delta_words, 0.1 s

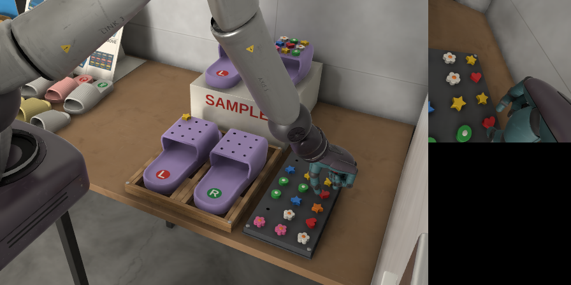R 242 628 692, 3 100 1, 95 -3 32, 16, tips 15 25 124, 15 68 126, 6 43 74, -10 41 65, -21 39 59. Base. Camera 656, 0 59 80, 100 0 0

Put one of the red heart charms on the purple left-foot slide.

R left 2 close 1t500500500i500500500m500500500r500500500l500500500 B500500500
